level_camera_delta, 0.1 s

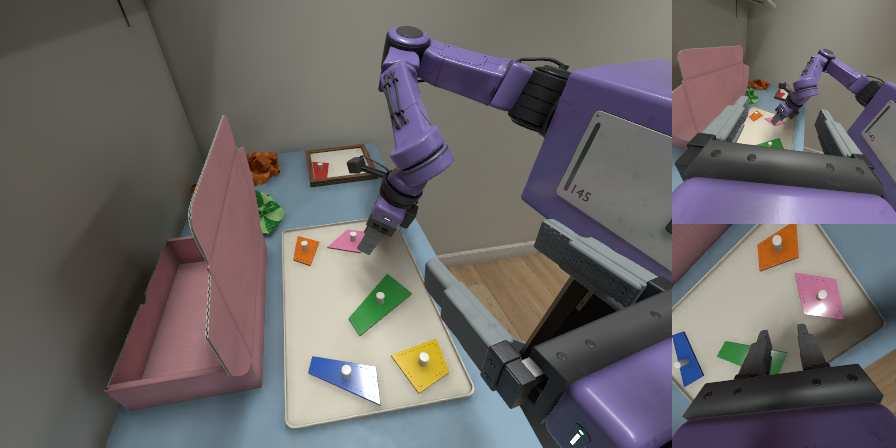R 43 423 450, -36 93 13, 34 0 94, 38. L 116 182 163, -31 8 95, 95 -5 32, 94. Base. Camera 516, -4 65 76, 100 6 0

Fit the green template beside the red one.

R519510438499478499500 L500500500 B500500500
